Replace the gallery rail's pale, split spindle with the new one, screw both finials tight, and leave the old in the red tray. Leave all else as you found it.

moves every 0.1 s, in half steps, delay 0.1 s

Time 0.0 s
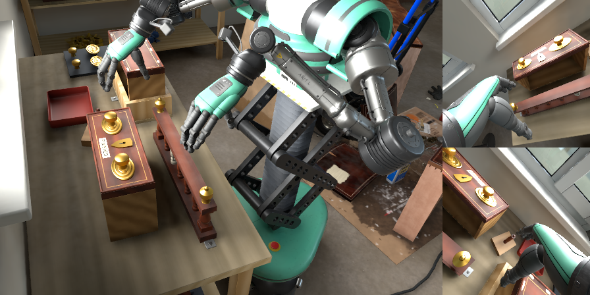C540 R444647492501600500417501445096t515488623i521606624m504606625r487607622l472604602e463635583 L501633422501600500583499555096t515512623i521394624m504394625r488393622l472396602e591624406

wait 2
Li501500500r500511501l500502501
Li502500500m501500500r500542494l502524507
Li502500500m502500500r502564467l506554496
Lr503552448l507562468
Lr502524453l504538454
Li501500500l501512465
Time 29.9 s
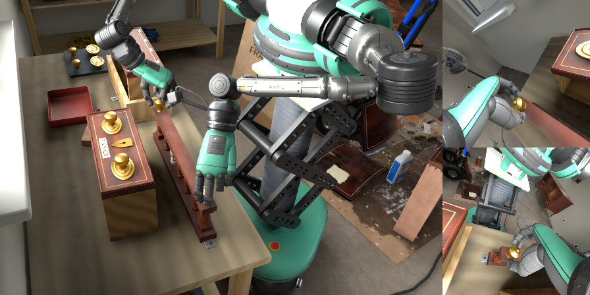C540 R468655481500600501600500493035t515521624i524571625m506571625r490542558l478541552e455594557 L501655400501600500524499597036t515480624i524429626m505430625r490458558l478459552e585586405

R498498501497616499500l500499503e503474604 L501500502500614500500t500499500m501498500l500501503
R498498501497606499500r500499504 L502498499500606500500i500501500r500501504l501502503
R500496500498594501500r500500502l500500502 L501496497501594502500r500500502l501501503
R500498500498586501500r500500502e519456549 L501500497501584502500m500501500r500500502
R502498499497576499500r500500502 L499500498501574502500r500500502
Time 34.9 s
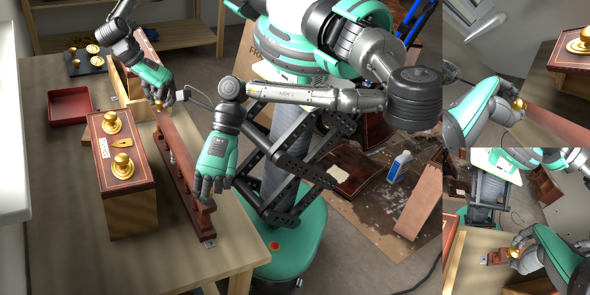C540 R468655481501600500600499501021t515527624i524564625m506563625r490543556l478542551e454603562 L501655399499600500516500599021t516473624i524437626m507437626r490458557l478459551e591593404

R501500502501380502500t501521494m500492497e526478407 L500498504499378498500e389492514
R503500501501380502500e530450419 L500498504502380499500e401480524
R503498501501398502500e527446441 L499498503500398500500e422470528
R500494500501444502500 L499494503499444498500
R500492500501482502500e507482492 L499492503e485486511
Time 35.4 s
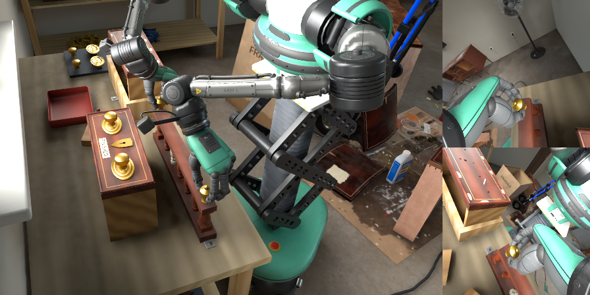C540 R468655481501600500554499584021t516527624i524564625m506563625r490543556l478542551e460595539 L501655400500600499426500567021t516473624i524437626m507437626r490458557l478459551e565588408

Re503484498 L499492503500498500500e496488505
hold
R501494502
hold
R501496502498502501500t499512497i499492498m500495498 L498494501500502500500t501488497i499508497m499507497
R501498502498508501500t500502500i500499500m500499500 L498496501500508500500t500498500i500501500m500501500
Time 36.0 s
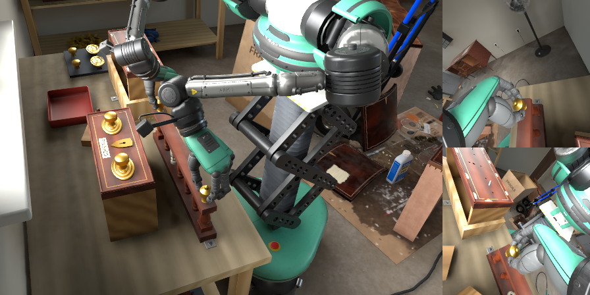C540 R468654481501600501551499586021t515528624i524565626m506563625r490543556l478542551e461592538 L501655400500600499424501565021t516474624i524437626m507437626r490458557l478459551e563586409

R501500502500530500500t500499500i500501500m500501500 L498498501501530502500t500501500i500499500m500499500
R500502500500570500500t500499500i500502500m500502500e486506533 L500500500501572502500t500501500i500499500m500499500
R499502503500602500500t501499500i500502500m500502500 L501500502500604500500t500502500i500498500m500499500
R499500503500616500500t501498500i500502500m500503500e473504579 L500498504497616499500t500502500i500497500m500498500e591494483
R499500503499620498500t500493500i500507500m500507500r500498502l500499502 L500498504498618501500t500507500i499491500m500490499r500500502l500501502
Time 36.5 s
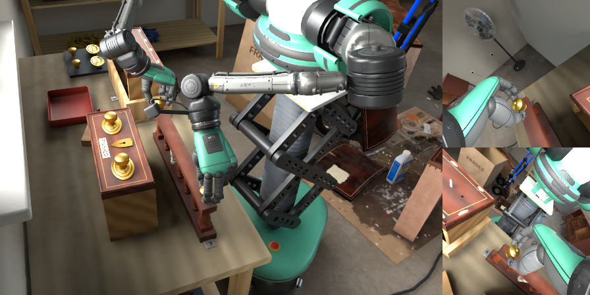C540 R468655481500600500590500544026t515525625i524567626m506566625r490543556l478542551e458594545 L501655400500600500472500596026t516476624i524434626m507435627r490458557l478459551e572585407

R499498503499620498500i500506500r500497504l500499503e481492605 L501498502500618500500t499506500i499492499m500489498r501503503l500501503e613518489
R499500503499618498500t500497500m500505500r500498507l501498506 L501500502500616500500t499502500r500501506e614540495
R501498502497614499500l500500504 L501498502500614500500i500499499m500498499r500501504l501501505
R501500502497610499500r500500503l500500502e506478593 L504498500500610500500m500502500r500500503
R501498502497600499500r500500502l500500502 L502498499501600502500r500500502l501501504
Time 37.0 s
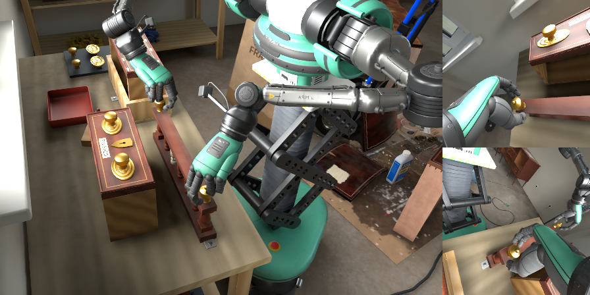C540 R468655481500600501581501442038t515520625i524574626m506573625r490541563l478540556e455591571 L501655400501600500571499570040t515480624i524426625m507424625r490460562l478461556e600592405

R501498502497592499500r500500502e518456556 L501500497501590502500r500500502e529516507
R501500502499580498500t500506500i500493500m500495500r500500503l501499503 L500500496501580502500t500495500i500504500m500504500r500500503l500500502
R502498499499568498500 L500498496501568502500m500504500
R502500499500560500500i499493500m500495500e522434499 L501500497501560502500m500504500
R503498501500558500500t500505500i499493500m500495500 L499498498500558500500t500496500i500504500m500504500
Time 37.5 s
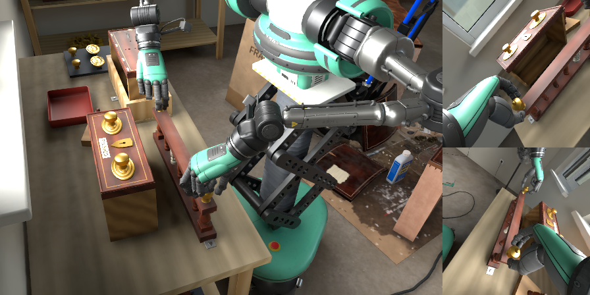C540 R468655481501600500519500402028t515525625i524568626m506569625r490541566l479539559e459580584 L501655400500600500600500502031t515476624i524430625m507430625r490460566l479461560e608596406

R501498502499546498500t500505500i500493500m500495500e521448488 L500500500500546500500t500496500m500504500
R500498500499524498500t500501500i500498499m500495500 L500498500501524502500i500504500m500504500
R500500500500508500500t500507498i499495498m500497498 L501500502500508500500t499501500i500504500m500504500
Rt502516495i498492497m500494497r500500497l500500498 Lm499500500
Rt503524492i498488496m500491495l501500497 Lt500496499i499500500m500501499
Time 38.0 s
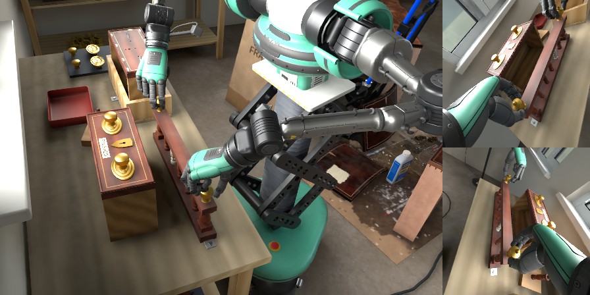C540 R468655481501600500492500400023t515527625i524564626m506566625r490541566l479539559e463569582 L501655400500600500597500475025t515474625i524435625m507434625r490460566l478461560e606596405

Rt503522493r500500497 Lt501487497i499503499m500505498r500500498l500500498
Ri498488496m500490496r500500497l501501497 Lt502480495i499507498m500509497r500500497l501500497
R500498500500498500500r500500497 L500500500500496500500t501485496i500506498m499507498
R500498500500478500500l500500498e485540518 L500500500500476500500i499506498m499508497r500500497l501499497
R500498500501452502500r500500497l500500498e472580527 L500500500500452500500r500500497
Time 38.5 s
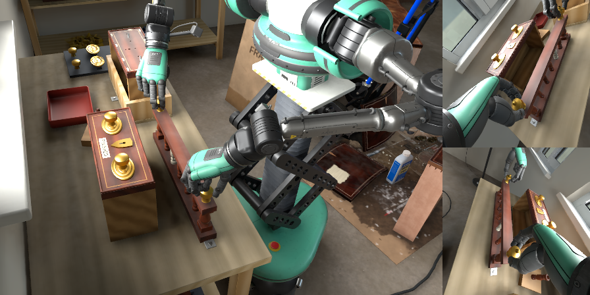C540 R468655481500600500492500400021t515528624i524563625m507565625r490541561l479540555e463569582 L501655400500600500597500476022t515472624i524436625m506434625r490460563l479461557e606596405

R498498501500440500500e471594518 L500500500500440500500l501500498
R498498501500432500500t502522493m499491497r500501497l500501498e476592502 L500498500500432500500r500500497l500500498e508500502
R498498501501422502500 L502500499500422500500
R498500501501414502500e489532481 L500500500500414500500t501484496i499508498m500509497r500499497l500500498e484502495
R497500499500404500500t501521493i498487496r500501498l500501499e486538434 L500500500500406500500t501482495i499509498m500510497l500499498
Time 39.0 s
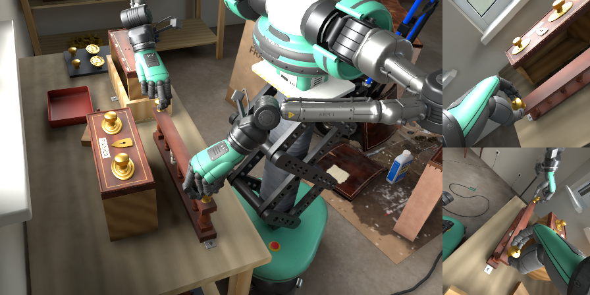C540 R468655481500600501554501416021t516529624i524564625m506565625r490541558l479541552e456591583 L501655400500600500592500539022t515471624i523435625m506434625r490460559l479460554e608596406

R499500498500398500500 L502500499501398502500t501481494i499510497m500511496r500499498
R499500498500396500500e495524409 L501500497500396500500i499511497
R502500499501396502500 L501500497500396500500r500499499l500499499
R502500499502396503500e509504401 L502502499500396500500e399478500
R502500499502396503500e517492403 L502502499502394499500e397476505
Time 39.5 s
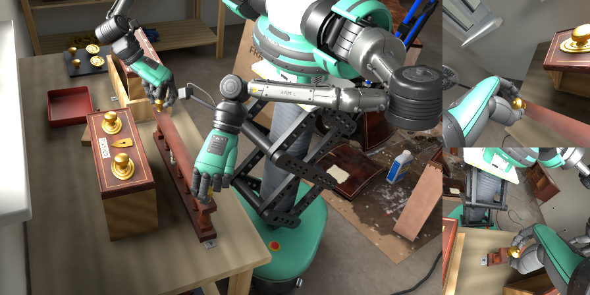C540 R468654481501600499600499493021t516529624i524564625m506565625r490542556l478541551e454598563 L501655400499600500523500597021t515471624i524436625m506434625r490459557l478459552e592593404

R502500499502396503500e521486408 L503500498502396499500i498509497r499499499
R502500499502396503500 L503500498500396500500
R503500498502396503500e526480428 L504502500500396500500e419490520
R503500498502408503500e526466444 L504500500502410499500e433476524
R502496499502446503500 L504496500501448497500
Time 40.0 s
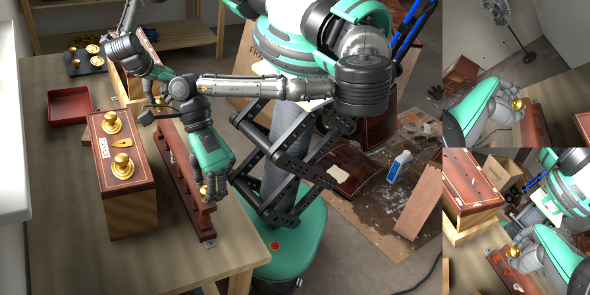C540 R467654481501600499564500577021t516528624i524564625m506565625r490542556l478541551e459595542 L500655400500600499434500575021t516471624i524436625m506435625r490458556l478459551e568590407

R502494499 L504494500e488488507
R502496499 L503496501500498500500e501492502
R502496499501498502500 Le503492501
hold
hold
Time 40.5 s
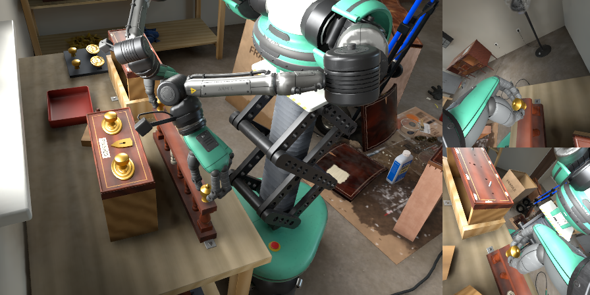C540 R468654481501600500551500586021t516528624i524564625m506565625r490542556l478541551e461592538 L501654400500600500423501564021t516471624i524436625m506435625r490458556l478459551e562587409

R504482500501516502500 L502484499
R509470500500534500500e496486514 L502474499501506502500
R514476497498566501500t500521493r499501500e490486531 L494476497501524502500t499483495i499507498m500508497r500499500
R520492495498596501500e480498550 L480486493500542500500t499487497i499505499m500507498
R520500495499610498500e475504574 L472494491499554498500
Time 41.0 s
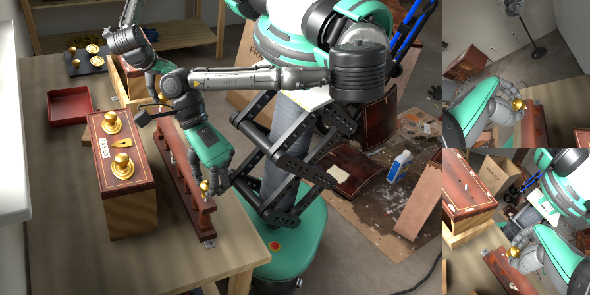C540 R470649480499600500578501563021t515528624i524564625m506565625r490542556l478541551e460590541 L500650399500600500431500573021t515471624i524436625m506434625r490457556l478459551e564585409

R519500494498614497500e476502587 L468496488499562498500t500484495i499507498m500509497
R521498493499616498500e481492598 L468498488500564500500t501482494m500510496
R524498493497614499500e489486598 L469498490500566500500t501480493i499509497m500511495
R525498495497614499500e498476602 L471498489500566500500
R523496496497612499500e506462588 L470496487500564500500
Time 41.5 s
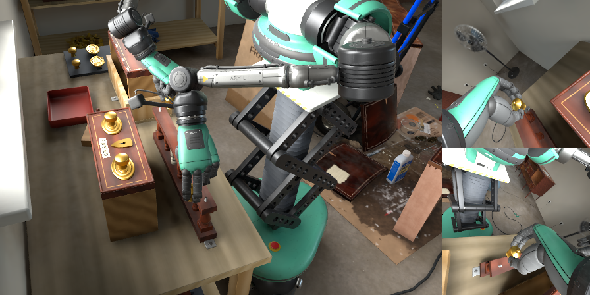C540 R476650478499600500593501464021t514529624i524563625m506565625r489543556l478542551e455589563 L491650396502600500482500598021t514471624i524436625m507434625r490457556l478459551e568583408

R522498494496602500500e515454567 L474498490500558500500m499511496
R521498493496590500500e522438543 L475498491500552500500
R518500495497580499500e529424518 L479502491500546500500
R516494496497564499500e536414498 L482498492499536503500
R515498498497552499500e543414478 L487504493499530503500t502481494
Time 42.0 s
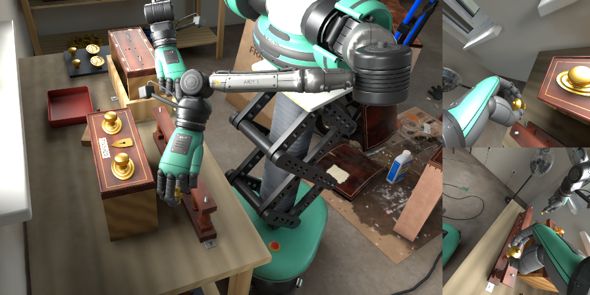C540 R480650477498600500539500408021t514529624i524563625m506565625r489543556l478542551e460574578 L485650393503600499528500596021t514471624i524436625m506434625r490457556l478459551e574584407

R512498498500548500500 L488502495500528500500t502482495i498507498m500510496
R510498497500546500500e557416459 L488500495500526500500t502487496i499505498m500508497
R511500499502548499500e535454469 L488508495500526500500
R512500498502554499500e499500487 L489518497500526500500
R511498496498558501500t503521493i498488497m500490496e475530491 L489522497500526500500i499506499
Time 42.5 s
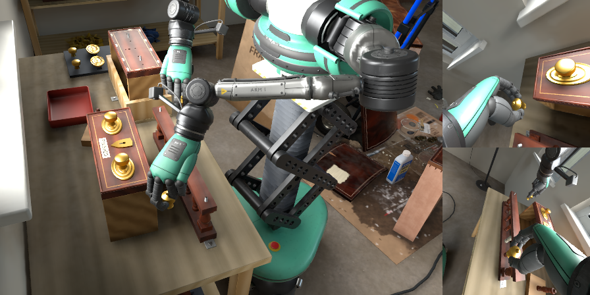C540 R484650476498600501490501401021t514529624i524563625m506565625r489543556l478542551e472554570 L481652392502600499554500584021t515471624i524436624m506434625r490457556l478459551e577585406

R509498495497558499500e471538484 L489524497500524500500
R512498493499570498500 L492530498498522501500
R519500494502592499500 L497548499500518500500
R525502491501608502500e540478383 L501558497501516502500
R524510489501614502500e537502374 L501562497501514502500
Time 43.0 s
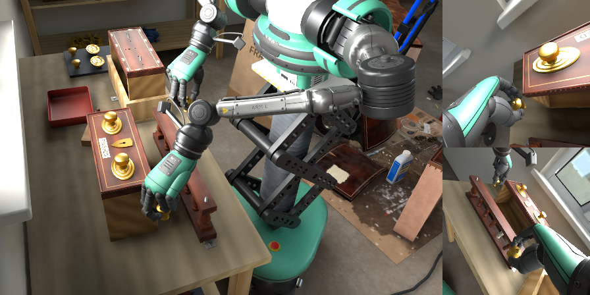C540 R487650475499600502428500431021t515528624i524564626m506565625r489543556l478542551e469559560 L479662391503600498570500571021t515471624i524436625m506434625r490457556l478459551e578589405

R518532492500612500500e518546377 L502562499500512500500t501487497
R511566499502606499500e505578387 L499560503500510500500
R505592502502598499500e508592397 L499556503500508500500
R503604501502590499500e506602416 L500546500
R500598500500572500500e495612446 L500532500501502502500t501486496
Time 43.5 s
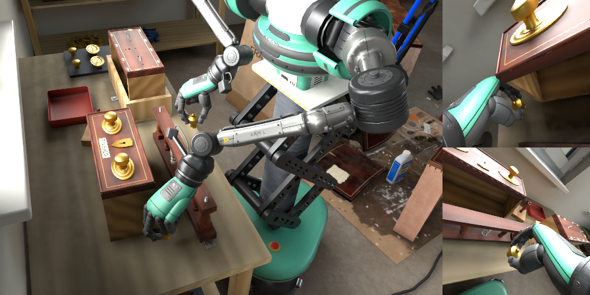C540 R490665474500600503402500521021t515528624i524563626m506565625r489543556l478542551e474571529 L479678391503600498577499564022t515472624i524436625m506434625r490457556l478459551e576595404

R499584503500546500500e484612475 L500522500
R499564503500522500500e486588492 L501516502
R499544503500508500500e494556497 L501514502
R501522502t501511497i499494498m500495498e495526503 L500508500t501493498i499503499m500504498
Rt501500500i500499500m500499500 Lt500501500i500501500m500501500
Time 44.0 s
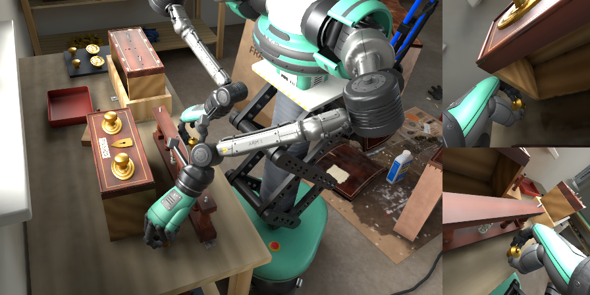C540 R490683474501600503413499549021t515528624i524563626m506565625r489543556l478542551e471596522 L479683391502600498577500564022t515472624i524436625m506434625r490457556l478459551e574598404

Rt500499500i500501500m500501500 L501502502i500499500m500499500
Rt500499500i500502500m500502500 Lt500501500i500498500m500498500
Rt500499500i500503500m500503500 Lt500502500i500497500m500497500
R500498500t500498500i500503500m500503500 Lt500502500i500497500m500497500
Rt500495500i500507500m500505500r500499502l500499501 Lt500504500i500496500m500497500
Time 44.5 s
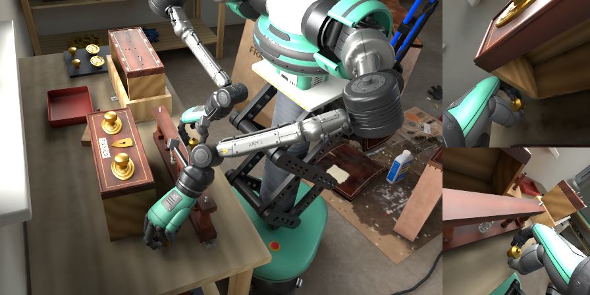C540 R491684474501600503413499549026t515526624i524566626m506568625r489543556l478542551e471597522 L479684391502600498577500564027t515474624i524433625m506431625r490457556l478459551e574598404

Rt500496500i500505499m500503500r500498506l501497503 Lt500503500r500500503l500501503
Rt500498500r500499505l501498505 L500498500i500497500r500500504
R500498500r500499503l501499503 L500496500r500501504l501503504
Rr500500502l500500502 Lr500503504l501501504
Rr500500502l500500502 Lr500503504l500500503
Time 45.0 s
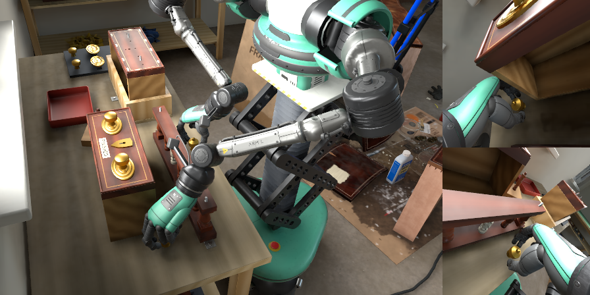C540 R491683474501600503413499549035t515522624i524572625m506571625r490541561l479539556e471597522 L479684391502600498577500564033t515477624i524429625m506429625r490457560l478460554e574598404

Lr500501504l500499503
Rr500500502 Lr500500502l500500502
R500496500t500497500i500503500m501503500r500500502l501500502 L500494500t500503500i500497500m500497500r500500502
R501474502t500496500m501504500 L500474500t500504500i500496500m500496500r500500502
R502450503500494500500i500503500 L500448500l501500501
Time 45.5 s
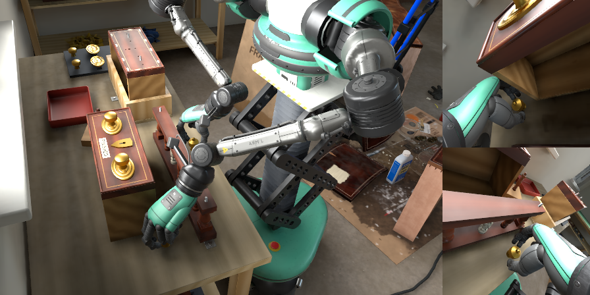C540 R491683474501600503413499549035t515522624i524572625m506572625r490541564l478539558e471597522 L479683391502600498577500564035t515478624i524428625m506428625r490460565l478461559e574598404

R509434516498472501500m500502500r500499501l500500501 L501422502e516468500
R518426531498444501500t500502500i500498500m500498500 L505410504t500503500i500498500m500497500e523464501
R525420545497422499500t501507499m500497499 L509404516498502501500t501505500i500496500m500496500e532468500
R528418551497410499500t500503500i500498500m500498500 L519406530500506500500m500496500e538472499
R527424549497414499500t500505499i500498500m500497499 L535424554500510500500
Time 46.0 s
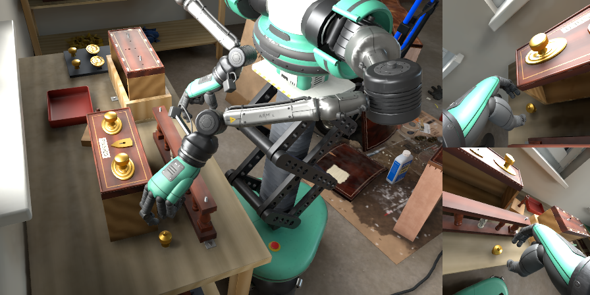C540 R495663481500600501400500505036t515522624i524573625m507573625r490540566l478539560e467583532 L480661393501600498578501563047t515484624i524423625m506422625r490460566l479461560e580591404

R525434541497426499500t500498500i500499500m500499500 L547444575502514499500t500501500
R515462523500456500500 L545462587502516499500
R504486507 L537472594502518499500e530492504
R500500500500498500500 L517486600502518499500e504488503
R499500498500500500500 L497498605502518499500e478482501
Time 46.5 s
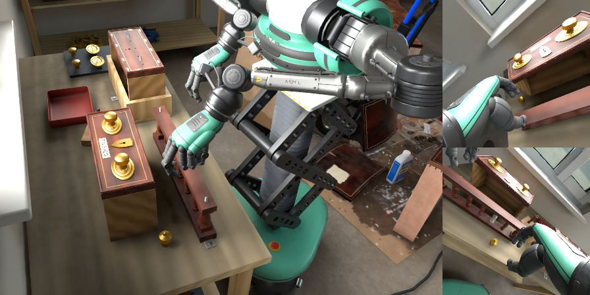C540 R499652488500600500408500462035t515521624i524572625m507572625r490540566l478539560e462573550 L490648415500600498586501551050t515486624i524421625m506421625r490460566l479461560e593588405

R498500501 L479508606502518499500
L469516600503518501500
L473532575503512501500
L484542546502508499500
L494530522
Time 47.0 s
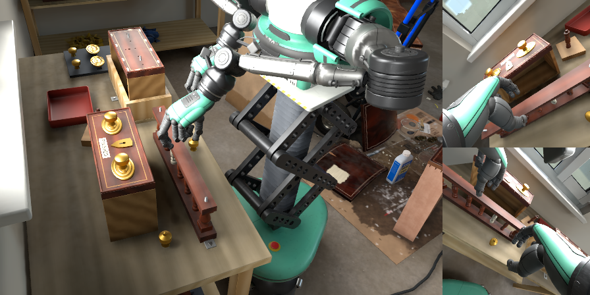C540 R498652488500600500408500462036t515521624i524572625m507572625r490540566l478539560e462573551 L485653439500600499592500539050t515486624i524421625m506421625r490460566l479461560e581585405

hold
L500500500501500502500
L500498500
L500502500t500498500i500502500m500502500
L498516497t500494500r500500499e494500501
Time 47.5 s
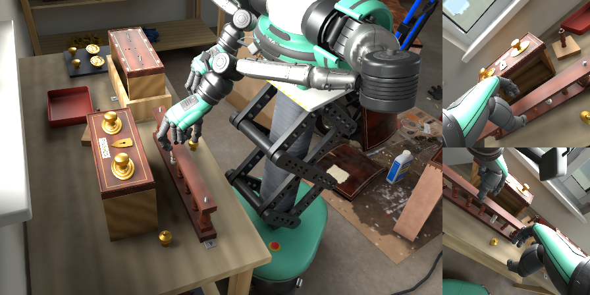C540 R498652488500600500408500462036t515521624i524572625m507572625r490540566l478539560e462573551 L484656440500600500592500538050t515486624i524421625m506421625r490460566l479461560e578586405

L496532493500498500500t500498500r500500499e489504501
L496536497t500499500r500500499
L499536498t500493499i499504500m500504499r500500499l500500499
L499518498t500499500i500502500m500502500r500500501l500501500
Lt500496500i500502500m500502500r500500501
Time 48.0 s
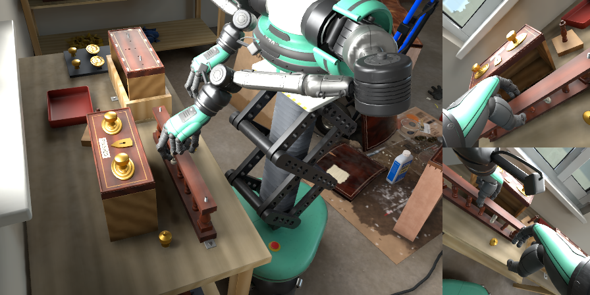C540 R498652488500600500408500462036t515521624i524572625m507572625r490540566l478539560e462573551 L484664439500600500592500539040t515480624i523425625m506424625r490460565l479461559e575588405

Lt501489498i500506499m500505499r500500498l500500498
Lt500498500i500503500m500504500r500499500l500499500
Lt499501501i500504501m500504501r500500501l500500501
Lt499505501i500498501m500503501
Lm500504500
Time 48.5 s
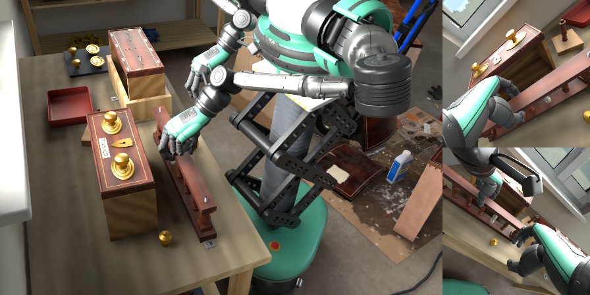C540 R498652488500600500408500462036t515521624i524572625m507572625r490540566l478539560e462573551 L484664439500600500592500539034t515478624i524429626m506429625r490460566l478461560e575588405

Lm500505500
Lm500505500
Lt501491499i500506499m500503499r500500499l501500499
L501500502t501483497i499510498m500506497r500500497l501500497
Lt502477494i499512497m500509496
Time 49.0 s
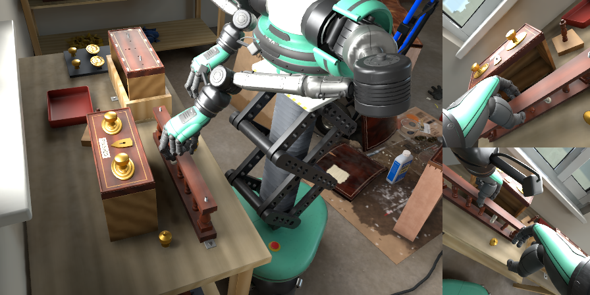C540 R498652488500600500408500462036t515521624i524572625m507572625r490540566l478539560e462573551 L484664439500600500592500539032t515478624i524430625m506432626r490460566l479461560e575588405

Lt502480495m499510496r500500497l501500497
Lt502480495i499510498m499512496r500500497l501499497
Lr500500497
Lt502480494r500500497l500500498
Lr500500497l500500498
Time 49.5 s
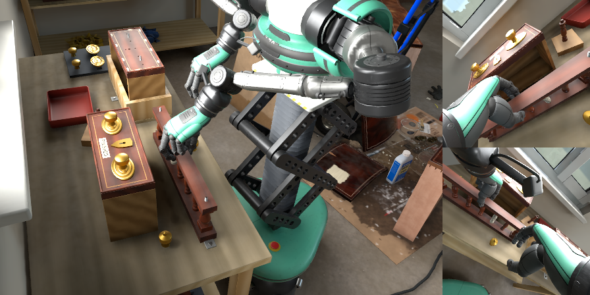C540 R498652488500600500408500462036t515521624i524572625m507572625r490540566l478539560e462573551 L484664440500600500592500539029t515476624i523432625m506432625r490460561l479460555e575588405

hold
L500498500r500499497l500499498
L500488500
L500478500
L501474502r499499499l500499499
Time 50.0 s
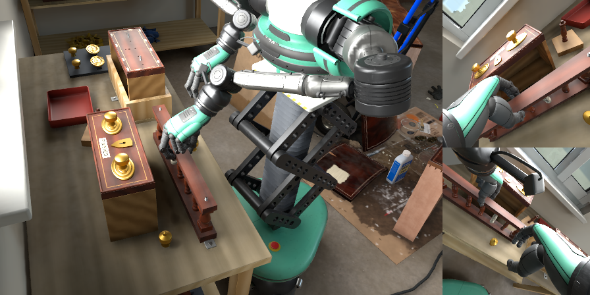C540 R498652488500600500408500462036t515521624i524572625m507572625r490540566l478539560e462573551 L484663439500600500592500539029t515476624i523432625m506432625r490459558l479460552e576588405

L501474502
L500482500
L500492500t501480495r500499499l500499499
hold
hold
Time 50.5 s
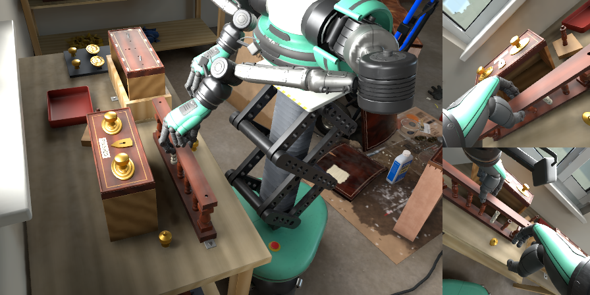C540 R498652488500600500408500462036t515521624i524572625m507572625r490540566l478539560e462573551 L484658440500600500592500539029t515476624i523432625m506432625r490458556l478458551e577587405

L500488500
L500476500497500499500
L501472502496500497500
L501474502496500497500
L500484500
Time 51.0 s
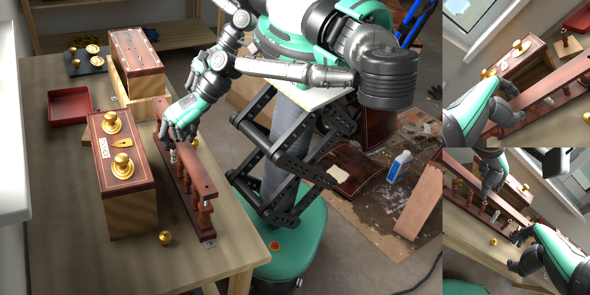C540 R498652488500600500408500462036t515521624i524572625m507572625r490540566l478539560e462573551 L484654440501600498592500539029t515476624i523432625m506432625r490458556l478458551e577585406

L500492500
hold
hold
hold
L509498479e520498498
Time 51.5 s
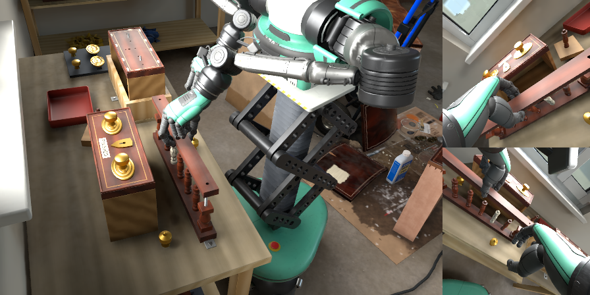C540 R498652488500600500408500462036t515521624i524572625m507572625r490540566l478539560e462573551 L484653439501600497592500539029t515476624i523432625m506432625r490458556l478458551e577584406

L518498455e544502493
L526498437501500502500e558516493
R499500494500498500500 L531498425e570520493
R483504470500490500500e500500500 L535500419e571524497
R465508442500478500500e498504501 L534496417503500501500e567524501
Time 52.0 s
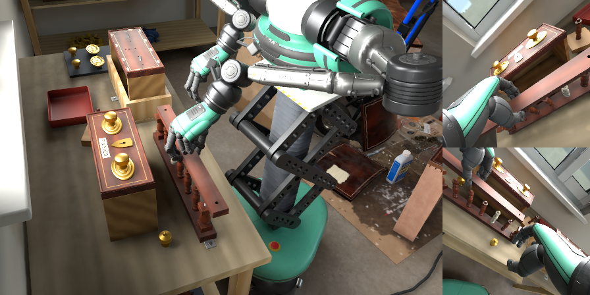C540 R498653487500600500408500461036t515521624i524572625m507572625r490540566l478539560e462573551 L489653427501600498592500539029t515476624i523432625m506432625r490458556l478458551e589587405

R454512423500470500500e495512498 L535498419e561524507
R448514412500466500500e493520495 L534498417e557522507
R446514409498464501500e494522490 L533498420501500502500e547522510
R447514410498466501500e495522487 L531498421
R454514423498470501500e497522483 L528498431
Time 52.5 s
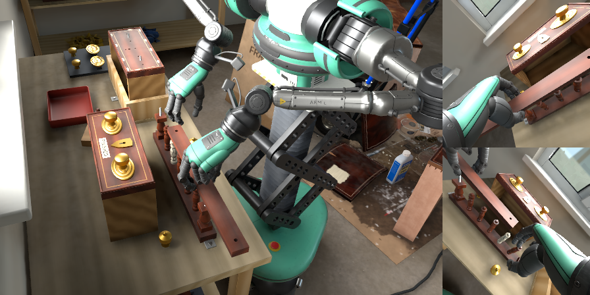C540 R485656465500600501423501436036t515521624i524572625m507572625r490540566l478539560e461577549 L499652403500600500592500539029t515476624i523432625m506432625r490458556l478458551e605593405

R463514438498476501500e497520486 L522498446
R480510465498486501500e498512492 L513498470
R493502488
hold
hold
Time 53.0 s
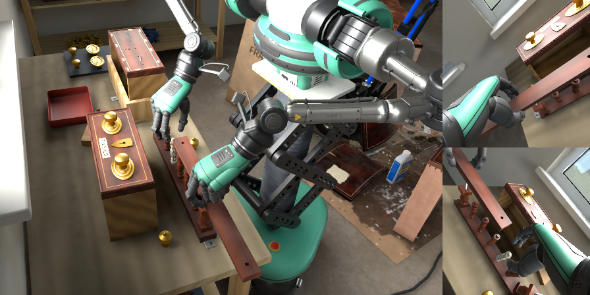C540 R479659454500600501433501426036t515521624i524572625m507572625r490540566l478539560e461580546 L503652393500600500592500539029t515476624i523432625m506432625r490458556l478458551e610595407

hold
hold
R499522503t500504500i500496500m500497500
R498544505
R498550505t500500501i500501500m499500500
